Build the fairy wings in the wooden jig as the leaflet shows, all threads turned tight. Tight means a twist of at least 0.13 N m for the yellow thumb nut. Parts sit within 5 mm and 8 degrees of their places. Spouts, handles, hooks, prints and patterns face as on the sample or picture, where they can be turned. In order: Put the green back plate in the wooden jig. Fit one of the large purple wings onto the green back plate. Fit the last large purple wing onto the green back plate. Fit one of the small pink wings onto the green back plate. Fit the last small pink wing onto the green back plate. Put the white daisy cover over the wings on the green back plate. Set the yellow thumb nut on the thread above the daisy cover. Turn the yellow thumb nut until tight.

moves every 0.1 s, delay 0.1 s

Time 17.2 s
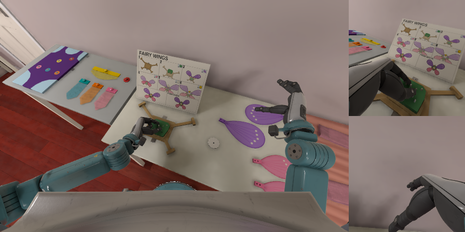C560 R590595323481557580557440556096t515488623i521606624m504606625e570606205 L485636316574560531539499408007t516471624i516441627m506456569e397595243 E500560

Li500501499
Lt500499500m500500501
hold
hold
L499499500
L498497499
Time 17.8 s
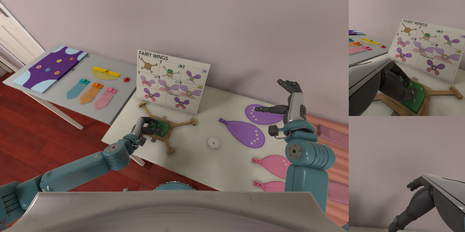C560 R590595323481557580557440556096t515488623i521606624m504606625e570606205 L485636316574560531539499408011t515472625i515435625m506456574e397595243 E500560

L497488499
L497479501501500500500t500497500i500502500
L498472511503501501500t500495500i500504500e492491513
L499471523506502502500e496492520
L501482535509503503500t500498500i500501500e504497522
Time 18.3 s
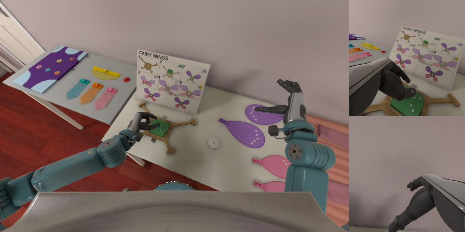C560 R590595323481557580557440556096t515488623i521606624m504606625e570606205 L484626319573560532538502408007t515469625i515437625m506456574e394592245 E500560

L504495544511503504500t500495499i500504499m500500499e513504522
L506502548512503504500t500499500i500501500m500500501e518507522
L506506547512502504500t500497499i500502500m499500500e521508520
L504514538510502504500t500496499i500503500m500500498
L503522526507502503500t500501500i500500501m500500501
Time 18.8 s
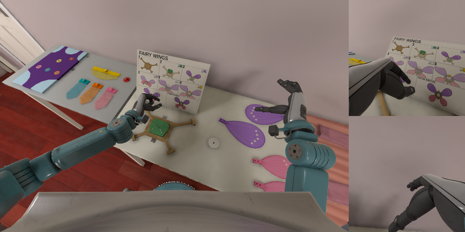C560 R590594323481557580557440556096t515488623i521606624m504606625e570606205 L486624340571558539533521408002t515466624i516439625m506456574e401593257 E500560

L501525514i500499500m500500501
L500522505
L500513501
hold
hold
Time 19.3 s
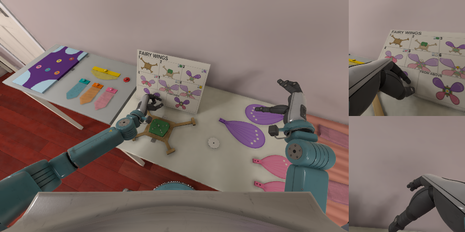C560 R590595323481557580557440556096t515488623i521606624m504606625e570606205 L487634347571557541531528409003t515466624i516440625m506456574e409598257 E500560

hold
L500500499501500500500
L500500500
L501500502
L502500505
L502500506
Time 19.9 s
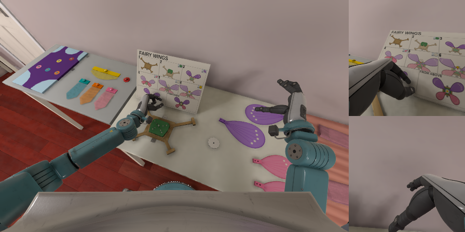C560 R590595323481557580557440556096t515488623i521606624m504606625e571606205 L487634348571557542531528409003t515466624i516440625m506456575e410599256 E500560

L502500506
L502500505
L502500505
L502500506
L502500506
